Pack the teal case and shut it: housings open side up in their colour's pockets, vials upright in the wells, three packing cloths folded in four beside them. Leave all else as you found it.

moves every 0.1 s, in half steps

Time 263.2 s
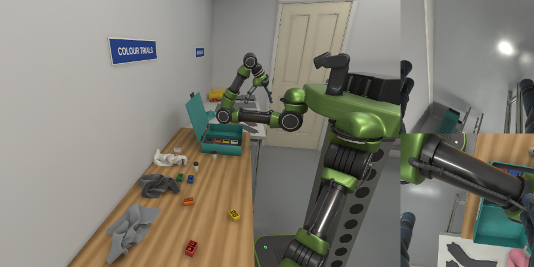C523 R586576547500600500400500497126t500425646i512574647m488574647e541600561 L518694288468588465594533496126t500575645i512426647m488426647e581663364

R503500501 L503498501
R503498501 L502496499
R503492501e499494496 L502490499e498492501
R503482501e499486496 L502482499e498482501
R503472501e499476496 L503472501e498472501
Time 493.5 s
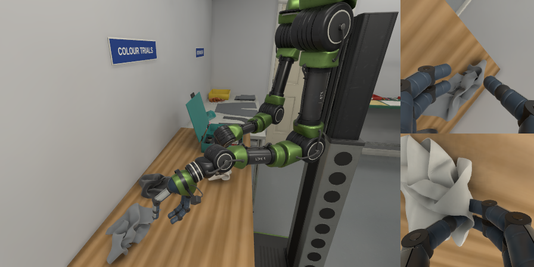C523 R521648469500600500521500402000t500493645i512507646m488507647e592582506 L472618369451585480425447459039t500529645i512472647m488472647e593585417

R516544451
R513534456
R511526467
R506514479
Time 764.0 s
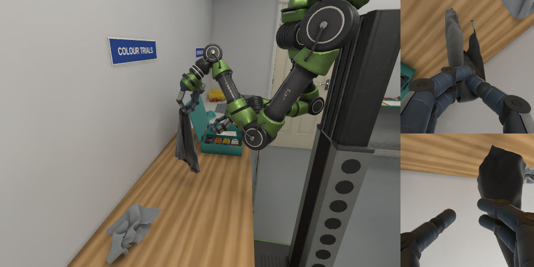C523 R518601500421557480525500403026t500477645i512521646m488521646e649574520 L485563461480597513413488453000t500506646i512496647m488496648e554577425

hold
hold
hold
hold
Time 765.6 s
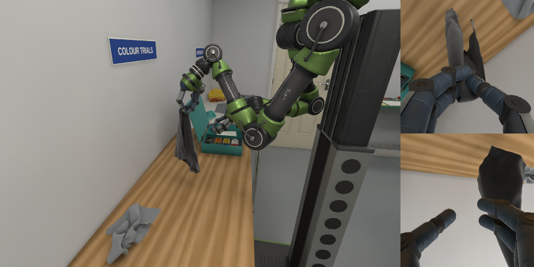C523 R518601500421557480525500403026t500477645i512521646m488521646e649574520 L485563461480597513413488453000t500506646i512496647m488496648e554577425

hold
hold
hold
hold
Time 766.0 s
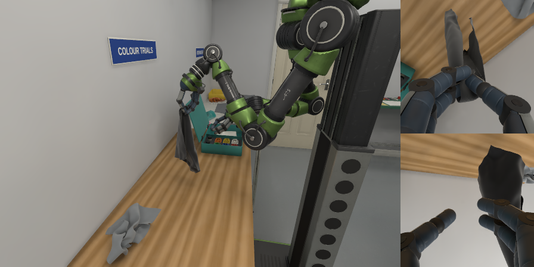C523 R518601500421557480525500403026t500477645i512521646m488521646e649574520 L485563461480597513413488453000t500506646i512496647m488496648e554577425

hold
hold
hold
hold
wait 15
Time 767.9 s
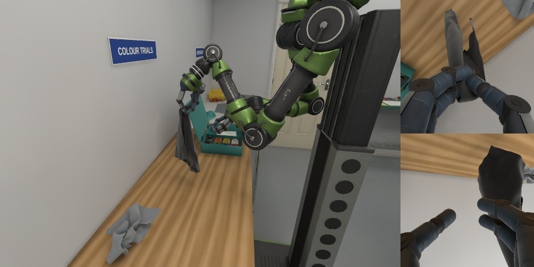C523 R518601500421557480525500403026t500477645i512521646m488521646e649574520 L485563461480597513413488453000t500506646i512496647m488496648e554577425

hold
hold
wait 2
R501500497 L501498502503498503500
R501504497500502500500 L498498507508494506500
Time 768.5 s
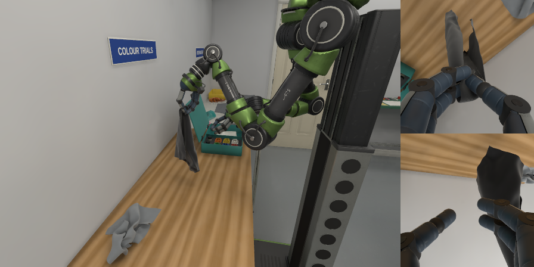C523 R518601500421557480525500403026t500477645i512521646m488521646e649574520 L485563461479597513413488453000t500506646i512496647m488496648e554577425

R501506497502504499500 L496498514514488510500
R501508497 L495498518519482513500
R501508497500506500500 L495498523521480514500
R501510497500506500500 L495498523523478514500
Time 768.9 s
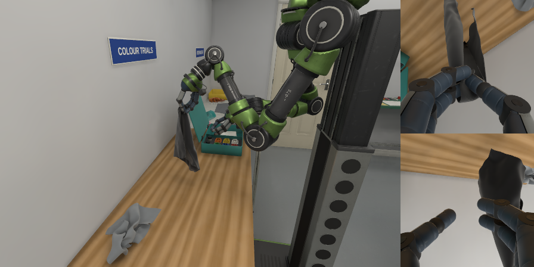C523 R518602500420558481523500403026t500477645i512521646m488521646e648575521 L483563463473594519417487445000t500506646i512496647m488496648e556578424

R503510495500506500500 L495498525523478514500
R503512495500506500500 L495498523523478514500
R503510495500506500500 L495498523523478514500
R503510495500506500500 L495498523524478515500
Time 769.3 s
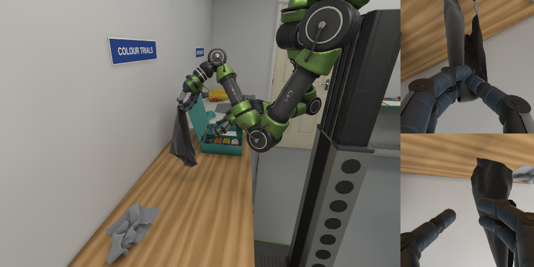C523 R518604499420557484519500402026t500477645i512521646m488521646e646575523 L482563469461588528427490432000t500506646i512496647m488496648e558578423

R500510494502506499500 L495498525524478515500
R501510496502506499500 L495498525524478515500
R500510494500506500500 L493498525523478514500
R501510496500506500500 L493498525523478514500
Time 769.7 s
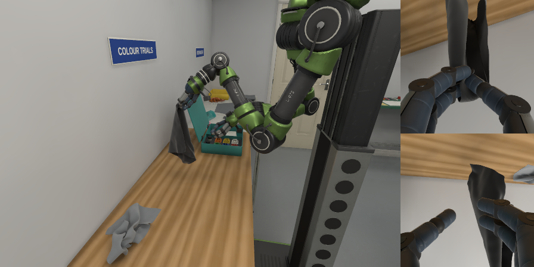C523 R518606499419558488515500401026t500477645i512521646m488521646e644576524 L480562473450579534438494422000t500506646i512496647m488496648e561579423

R500510494500508500500 L493498523525480511500
R500510494500508500500 L495500525526482509500
R499510492500508500500 L493500523529482505500
R499510492500506500500 L493498523528482504500
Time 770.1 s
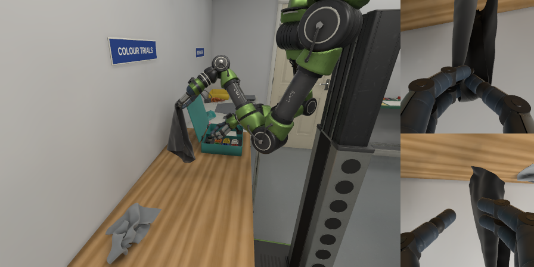C523 R517608498419558491511500401026t500477645i512521646m488521646e641577525 L479562478441571539447503415000t500506645i512496647m488497648e563580423

R499510490500506500500 L493498523530482503500
R497510490500508500500 L493498525530482501500
R496510489500508500500 L493500525530482501500
R494512489500508500500 L493498525530482503500
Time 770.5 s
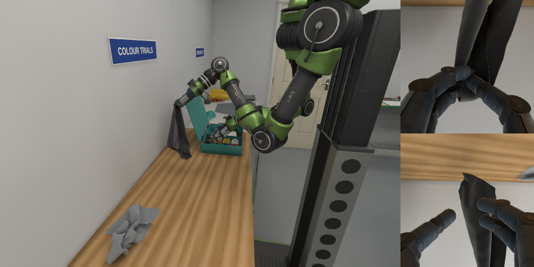C523 R517610497418557494507500400026t500477645i512521646m488521646e638578525 L477562482437564543456516412000t500506645i512496647m488497648e563580424

R494512489500506500500 L493498525528482504500
R494510487500506500500 L493498525528482504500
R494510487502508499500 L493498525530482503500
R494508487500508500500 L493498525530482503500
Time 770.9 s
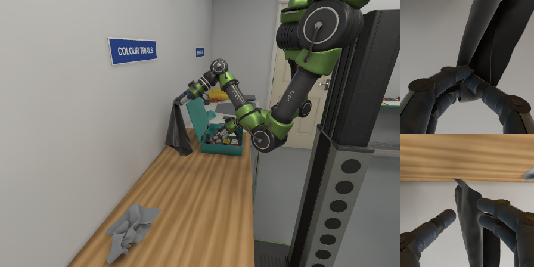C523 R515612495418558498502500400026t500477645i512521646m488521646e635579524 L475562488430554547466532412000t500506645i512496647m488497648e563579424

R494508489500506500500 L494500521526486502500
R495506491500504500500 L497500516520488502500
R498504494 L499498509
L501498504
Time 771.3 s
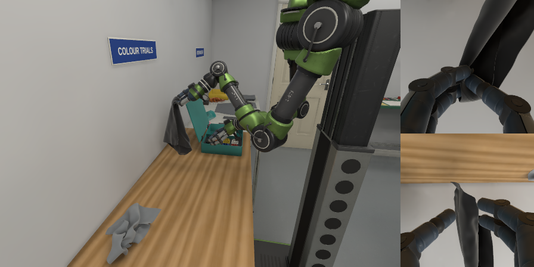C523 R514613494418557501499500400026t500477645i512521646m488521646e632580523 L474562491426547547472543414000t500506645i512496647m488497648e563579425

hold
hold
hold
hold
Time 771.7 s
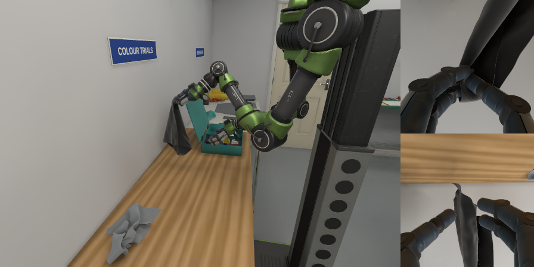C523 R514614494418557501499500400026t500477645i512521646m488521646e632580523 L474562491425547547473543414000t500506645i512496647m488497648e563579425

hold
L503498495
hold
hold
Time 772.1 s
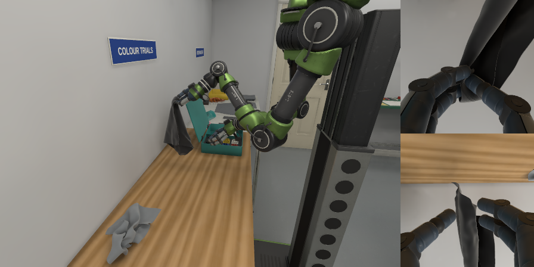C523 R514614494418558501499500400026t500477645i512521646m488521646e632580523 L474562491426547547473543414000t500506645i512496647m488497648e563579425

hold
hold
hold
hold
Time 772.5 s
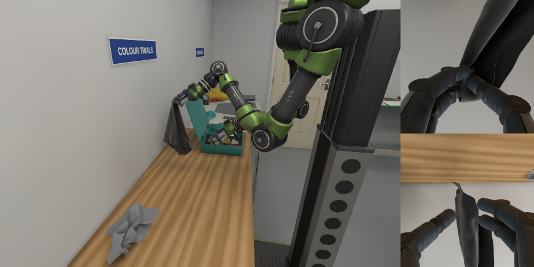C523 R514614494418558501499500400026t500477645i512521646m488521646e632580523 L474562491426547547473543414000t500506645i512496647m488497648e563579425

hold
hold
hold
hold
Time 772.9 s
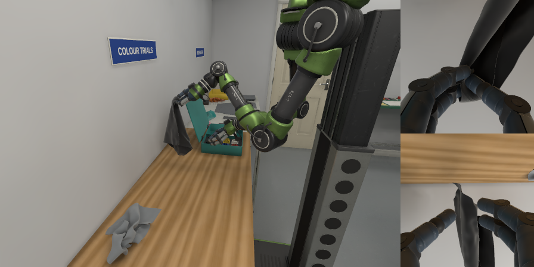C523 R514614494418558501499500400026t500477645i512521646m488521646e632580523 L474562491426547547473543414000t500506645i512496647m488497648e563579425

hold
hold
hold
hold
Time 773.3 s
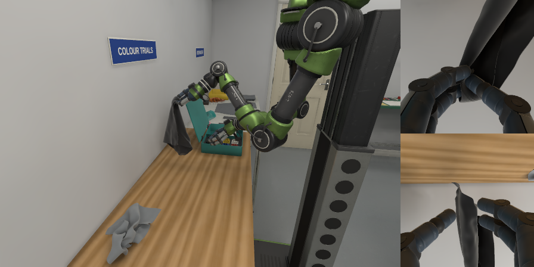C523 R514614494418558501499500400026t500477645i512521646m488521646e632580523 L474562491426547547473543414000t500506645i512496647m488497648e563579425

hold
hold
hold
hold
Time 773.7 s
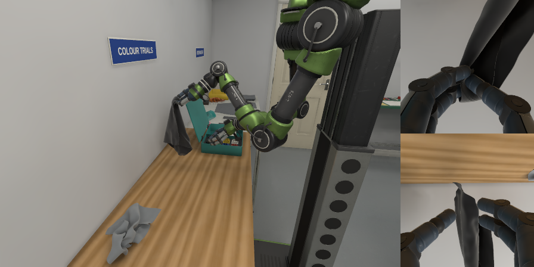C523 R514614494418558501499500400026t500477645i512521646m488521646e632580523 L474562491426547547473543414000t500506645i512496647m488497648e563579425

hold
hold
hold
hold
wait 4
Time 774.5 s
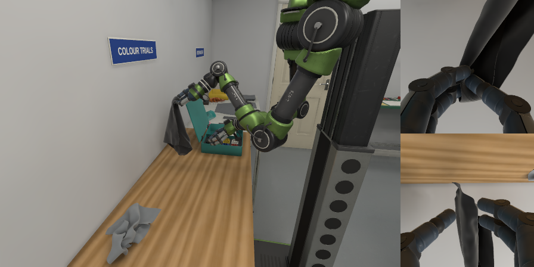C523 R514614494418558501499500400026t500477645i512521646m488521646e632580523 L474562491426547547473543414000t500506645i512496647m488497648e563579425

R502498499 L501498496493502498500
R500498500500498500500 L499496492487506498500
L496496489475510495500
R501498502500496500500 L495494485469512495500
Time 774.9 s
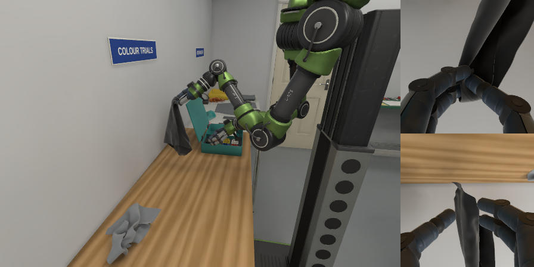C523 R514614494418558500500500400026t500477645i512521646m488521646e632580523 L473562490428551546471538412000t500506645i512496647m488497648e562579426

R501496502500494500500 L493494483463514495500
R501496502500494500500 L495494483462516493500
R503496501500494500500 L493494483460516494500
R503498501 L495496483460516494500
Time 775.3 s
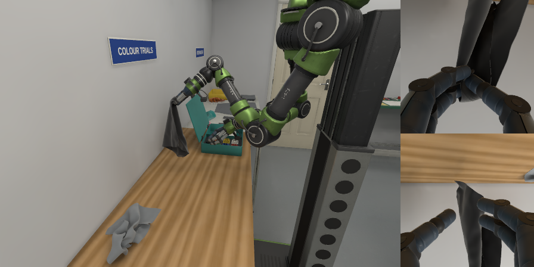C523 R514613494418558497504500400026t500477645i512521646m488521646e633580523 L472561487434565538463516409000t500506645i512496647m488497648e558577429

R503498501500494500500 L492496482460516494500
R500498500 L494496481460516494500
R501498502501494502500 L492494482462516493500
R500496500501494502500 L495494483460514494500
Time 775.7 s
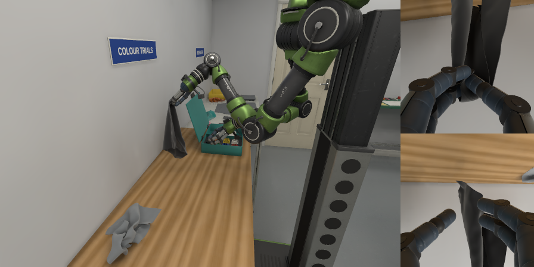C523 R514613495418558495507500400026t500477645i512521646m488521646e635579523 L471561484440575528454497411000t500506645i512496647m488497648e555574433

R501496502500494500500 L495496483460514494500
R501496502500494500500 L495496483460516494500
R501498502500494500500 L493496483462516493500
L493496483462516493500
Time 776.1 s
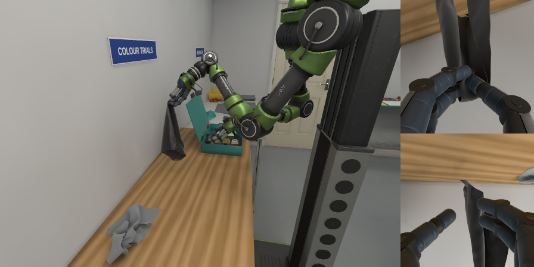C523 R513613495419558491510500401026t500477645i512521646m488521646e637579523 L469561481446583515446479419000t500506645i512496647m488497648e553572435

R502498499500496500500 L493496483462516493500
R501496502500494500500 L493496483463514489500
R501496502500494500500 L492496482462514487500
R501496502500494500500 L492494482464512484500t500478488
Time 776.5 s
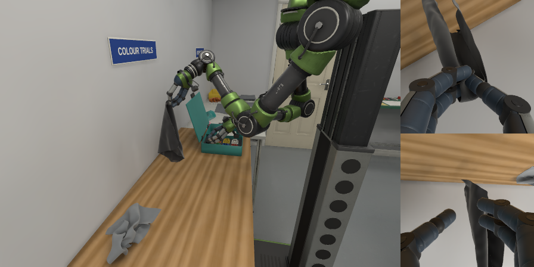C523 R513612496419558489513500401026t500477645i512521646m488521646e638578522 L468560478452588500437465430000t500506645i512496647m488497648e550570438

R502498499500494500500 L492496482463512482500
R501498502 L493496483465512482500
R500498500501494502500 L493496483464514480500
R501498502 L492496482465514482500
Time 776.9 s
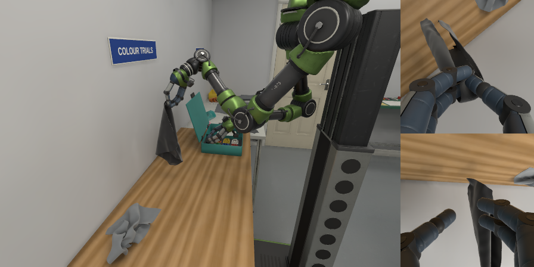C523 R513612496419558487516500401026t500477645i512521646m488521646e640578522 L466560476460591486429460442000t500506645i512497647m488496648e547567441

R503498501500494500500 L490496482463512482500
R503496501500494500500 L492498482463512482500
R500496500500494500500 L493498483465512482500
R500498500500494500500 L493498483464512480500
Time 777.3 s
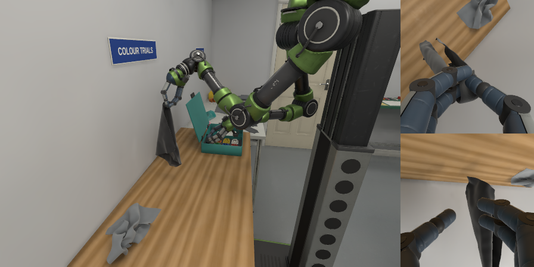C523 R513612497420558484520500402026t500477645i512521646m488521646e641578521 L465560473469589466420457459000t500506645i512497647m488496648e544564443

R500498500500494500500 L493498485466508479500
R501498502 L494498487466504477500
R501496502500494500500 L497498490467500475500
L498496494467498475500
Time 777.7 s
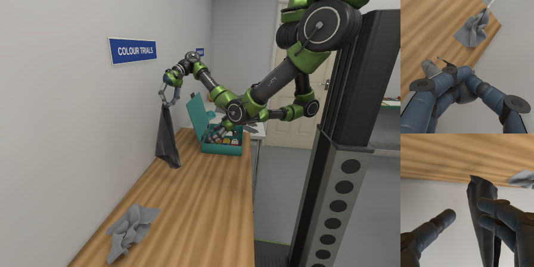C523 R513612497421558481523500403026t500477645i512521646m488521646e642577520 L464560471479585451414460468000t500506645i512497647m488496648e541560447

R500496500500494500500 L498498494466498473500
R502496499501494502500 L499498496468496472500
R501496502501494502500 L498498494468496472500
R503498501500494500500 L498498494469496474500
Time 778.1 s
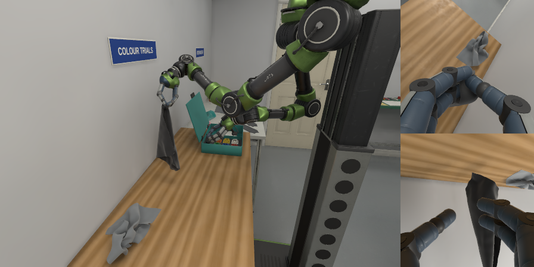C523 R513611498421557478526500404026t500477645i512521646m488521646e644577519 L463559470495574433408470474000t500506645i512498646m488496648e537554451

R500498500500494500500 L498500494469496474500
L498498494469496474500
R500498500500496500500 L500500494474496477500
R502498499500496500500 L500500494479498481500
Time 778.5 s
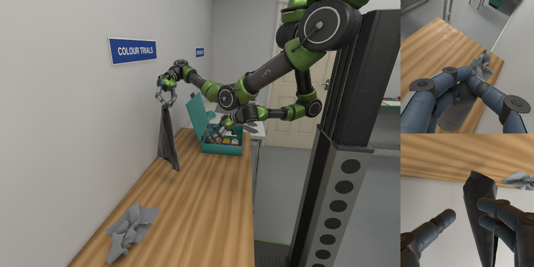C523 R512611498422558476529500404026t500477645i512521646m488521646e645577517 L463559469507561421405479476000t500506645i512498646m488496648e533548454

hold
L503498497494500495500
hold
hold
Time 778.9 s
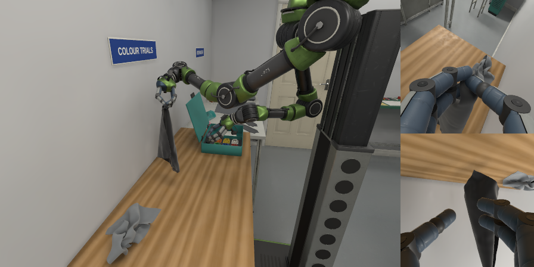C523 R513611498422558475530500405026t500477645i512521646m488521646e645577517 L463559469509557419404482477000t500506645i512498646m488496648e532547455

L501498497
hold
hold
hold
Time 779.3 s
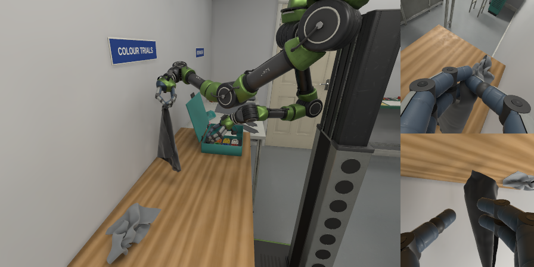C523 R513611498422558475530500405026t500477645i512521646m488521646e645577517 L463559469509557419404482477000t500506645i512498646m488496648e532547455

R501498496
hold
hold
hold
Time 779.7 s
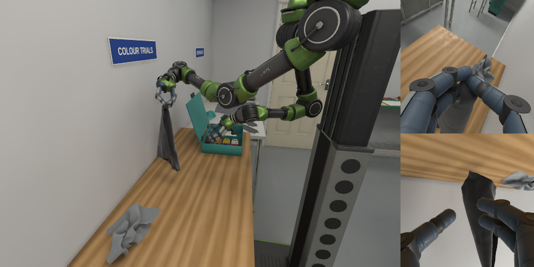C523 R513611498422558475530500405026t500477645i512521646m488521646e645577517 L463559469509557419405482477000t500506645i512498646m488496648e532547455

hold
hold
hold
hold
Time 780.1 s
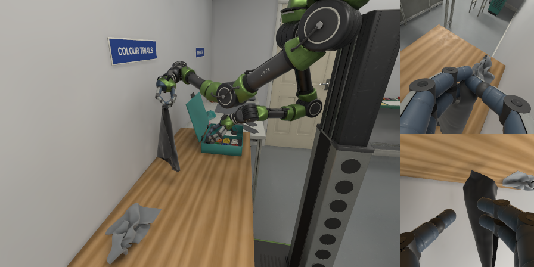C523 R512611498422558475530500405026t500477645i512521646m488521646e645577517 L463559469509557419405482477000t500506645i512498646m488496648e532547455

hold
hold
hold
hold
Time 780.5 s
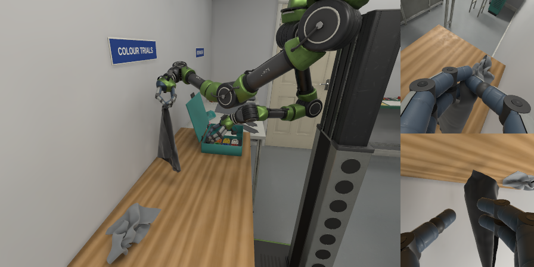C523 R512611498422558475530500405026t500477645i512521646m488521646e645577517 L463559469509557419405482477000t500506645i512498646m488496648e532547455

hold
hold
hold
hold
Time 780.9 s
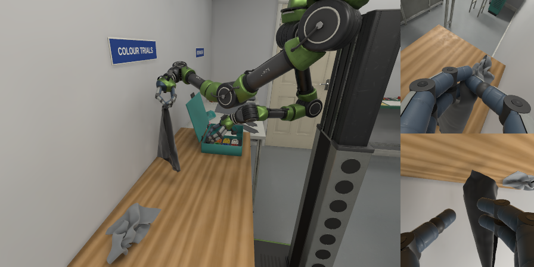C523 R512611498422558475530500405026t500477645i512521646m488521646e645577517 L463559469509557419405482477000t500506645i512498646m488496648e532547455

hold
hold
hold
hold
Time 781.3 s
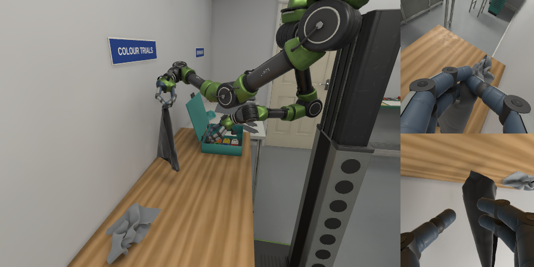C523 R512611498422558475530500405026t500477645i512521646m488521646e645577517 L463559469509557419405482477000t500506645i512498646m488496648e532547455

hold
hold
hold
hold
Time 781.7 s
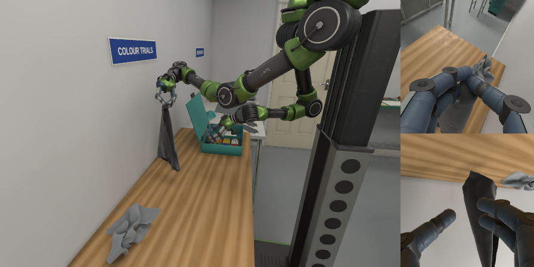C523 R512611498422558475530500405026t500477645i512521646m488521646e645577517 L463559469509557419405482477000t500506645i512498646m488496648e532547455

hold
hold
hold
hold
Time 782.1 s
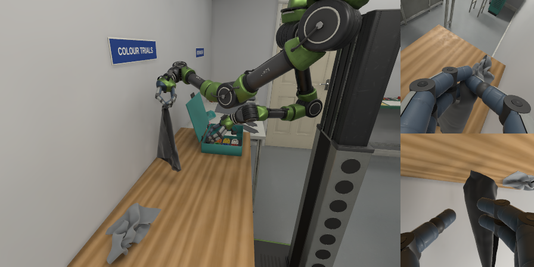C523 R512611498422558475530500405026t500477645i512521646m488521646e645577517 L463559469509557419405482477000t500506645i512498646m488496648e532547455

hold
hold
hold
hold
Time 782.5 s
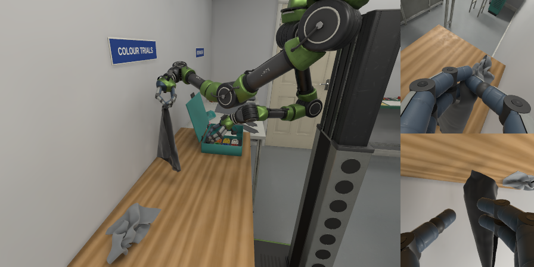C523 R512611498422558475530500405026t500477645i512521646m488521646e645577517 L463559469509557419405482477000t500506645i512498646m488496648e532547455

hold
hold
hold
hold
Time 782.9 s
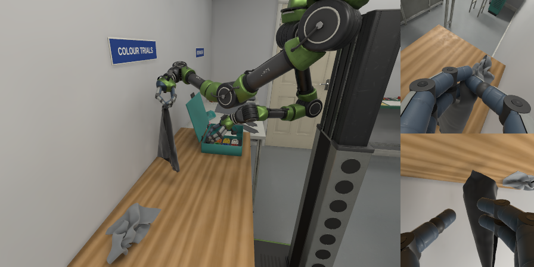C523 R512611498422558475530500405026t500477645i512521646m488521646e645577517 L463559469509557419405482477000t500506645i512498646m488496648e532547455

hold
R506498500504500499500 L504498486503500503500
R510496505505500496500 L506498473509502508500
R514492512508500493500 L509498455516504512500
R518490517512500490500 L511498442524506515500
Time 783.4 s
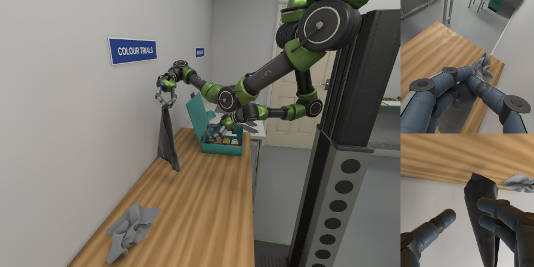C523 R514611499423560477530501405026t500477645i512521646m488521646e646576517 L463559466506561421405479477000t500506645i512498646m488496648e534551452

R521490521513500489500 L512496433526508517500
R522492522513500489500 L514496431527508519500
R521492525513500489500 L514496433525508519500
R519492527513500489500 L514496433525508519500
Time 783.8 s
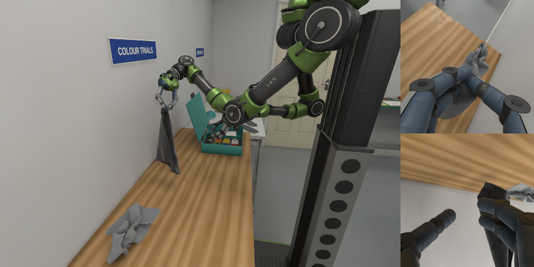C523 R517610504427566481530507405026t500477645i512521646m488521646e647576516 L465559455495573432406473477000t500506645i512498646m488496648e539562443

R519492527515500489500 L517498434527508519500
R517494528515500489500 L517498436527508519500
R517494528515500489500 L517498436527506519500
R518496530513500488500 L517496436527506519500
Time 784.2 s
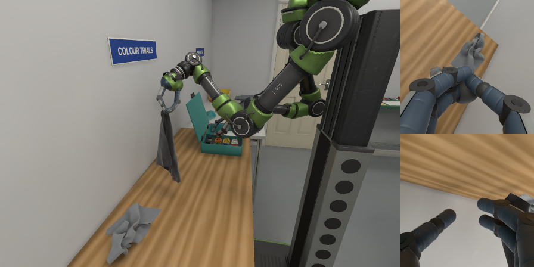C523 R520609509432572487531513406026t500477645i512521646m488521646e649575514 L467559445483582445409466477000t500506645i512497647m488496648e545570433

R519496532512500486500 L517498436526506517500
R517498532512500484500 L518498438525508513500
R515496533510498478500 L517498440523506507500
R515496535508496472500 L517498440521506502500
